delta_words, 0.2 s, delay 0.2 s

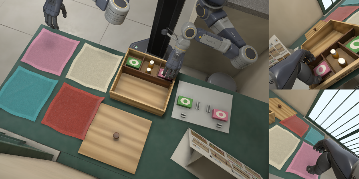R -309 888 694, 0 100 0, -40 0 -91, 62, tips 15 8 125, 21 85 125, 4 86 125, -12 86 122, -28 89 109. L 242 1008 508, 0 100 1, 40 -1 92, 58, tips 15 -10 125, 21 -83 125, 4 -85 125, -13 -83 122, -27 -85 109. Base. Camera 1130, 6 93 36, 100 -7 0

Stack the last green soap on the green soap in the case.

R up 1 tipaway 0 open 1t500500500i500500501m500500500r500500500l500501500 L right 33 up 24 near 45 ccw 1 open 1t500501500i500498500m500501500r500498500l500498500 B500500500
